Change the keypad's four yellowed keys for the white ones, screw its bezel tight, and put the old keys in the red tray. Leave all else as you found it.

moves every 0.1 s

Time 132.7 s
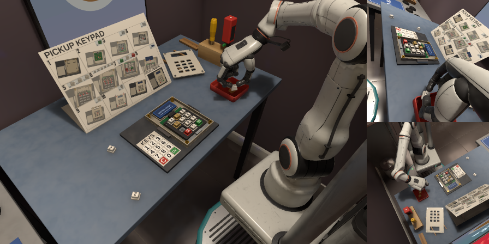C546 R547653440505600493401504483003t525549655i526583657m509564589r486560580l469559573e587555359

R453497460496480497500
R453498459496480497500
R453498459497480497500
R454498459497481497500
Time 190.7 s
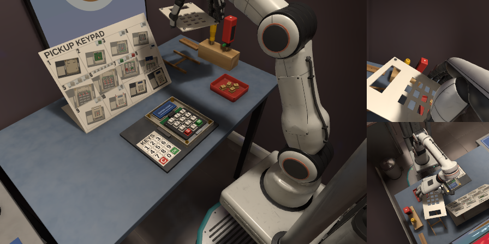C546 R511599473500599510588495547136t521475670i530639678m506640678r483640673l461636651e558565382

R500473448499494499500
R499481445499494499500
R498491442499493500500
R497500442499493500500
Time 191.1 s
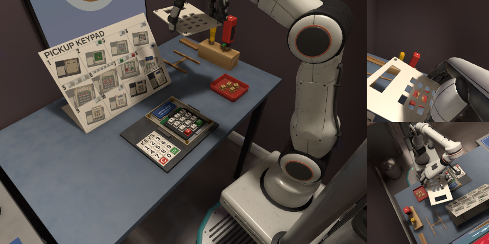C546 R510592449499599510583495556136t521475670i529639678m506640678r482640673l461636651e568558368

R497510442499494500500
R497518444498494500500
R497527448498494500500
R496533453498494500500
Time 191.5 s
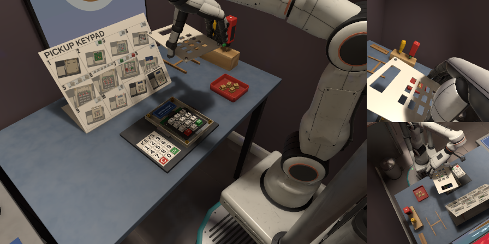C546 R508601426498599511577495564136t521475670i529639678m506640678r482640673l461636651e581556357

R496540457498494500500
R497544462498494500500
R498548467498495500500
R499550473499495500500
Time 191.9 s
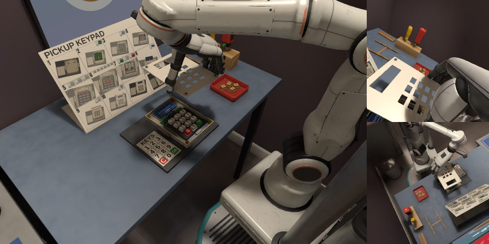C546 R507621410498600510571495570136t521475670i529639678m506640678r482640673l461636651e589555354

R499552478499495500500
R500551482499496501500
R500546488499497501500
R501541492499498501500
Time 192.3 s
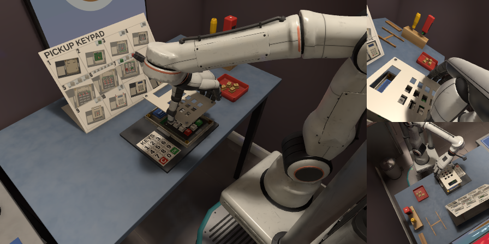C546 R506642403497600509567495574136t521475670i529639678m506640678r482640673l461636651e589555354

R501535495499498501500
R501530497
R501523499499499500500
R501516500
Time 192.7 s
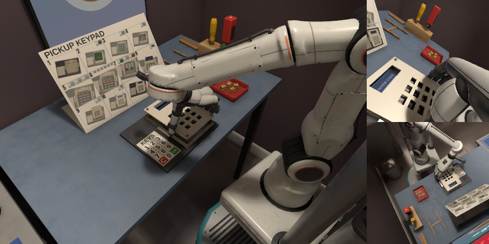C546 R507655402497600508565495576136t521475670i529639678m506640678r482640673l461636651e586555354

R501509500
R501503500
hold
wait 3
R501500501
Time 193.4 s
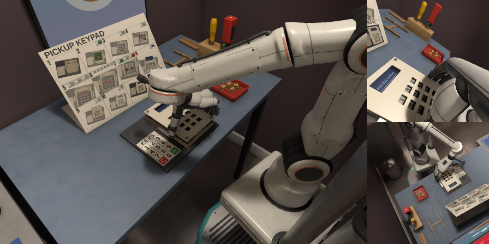C546 R507657402497600508565496576136t521475670i529639678m506640678r482640673l461636651e585555354

hold
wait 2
R501500501
R501502502
R501503502
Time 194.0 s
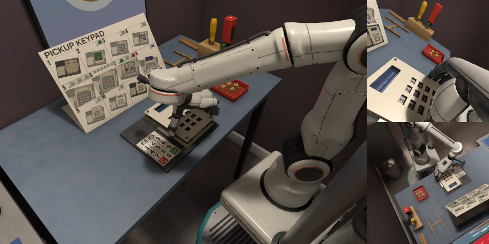C546 R507657403497600508565496576136t521475670i529639678m506640678r482640673l461636651e585555355

R501502501
R501502500
R501503500
R501503500
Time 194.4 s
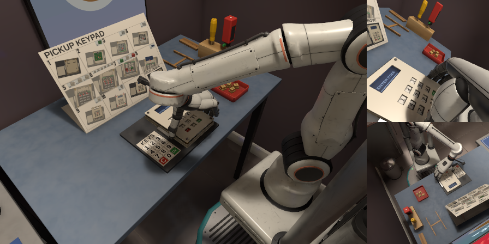C546 R507659403497600508565496576136t521475670i529639678m506640678r482640673l461636651e584555355

R501502500
R501501500
hold
hold
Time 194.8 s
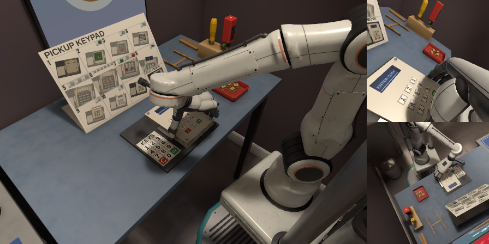C546 R507660403497600508565496576136t521475670i529639678m506640678r482640673l461636651e584555355

R500501500
R500502500501500501500
R501503500
R501503500t496506501i500491501m501496500r500497501
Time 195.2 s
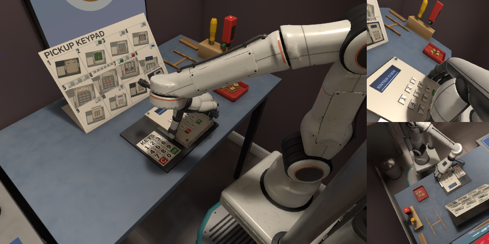C546 R507661403497600509565495576136t521475670i529639678m506640678r482640673l461636651e584555355

Rt500502501i500497501m500499500r500499500
Rt500499500i500501500m500501500r500501500
Rt501499499i500501500m500501500r500501500l500501499
Rt500499498i500502500m500502500r500502500l500502499
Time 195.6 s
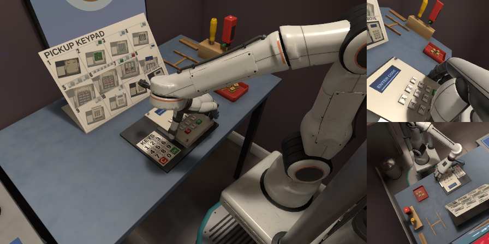C546 R507661403497600509565495576136t521473669i529641678m506641678r482641673l461636652e584555355

Rt497498498i500502500m500503500r500503500l500504498
Rt501495496i500507499m500508500r500507500l499509496
Rt499489495i500520491m500518493r500516494l500513493
Rt501492496i500518491m500516492r500513494l499518489
